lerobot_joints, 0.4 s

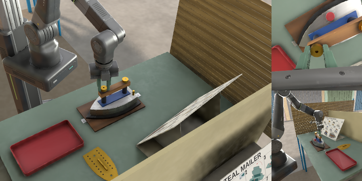R joints 9 29 89 0 62 -142, 506 -136 151, 0 0 -100, 73 68 0, 26. Torso joints 460. Base. Camera 1009 -903 1036, -30 65 -70, 87 48 7
{"j1.pos": 8.9, "j2.pos": 29.4, "j3.pos": 88.8, "j4.pos": 0.0, "j5.pos": 61.8, "j6.pos": -142.0, "grip.pos": 24, "t1.pos": 460.2, "forward.pos": 0.0, "left.pos": 0.0, "turn_left.pos": 0.0}

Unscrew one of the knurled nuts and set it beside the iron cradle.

{"j1.pos": 10.2, "j2.pos": 25.6, "j3.pos": 88.3, "j4.pos": 0.1, "j5.pos": 65.7, "j6.pos": -136.8, "grip.pos": 0, "t1.pos": 460.2, "forward.pos": 0.0, "left.pos": 0.0, "turn_left.pos": 0.0}
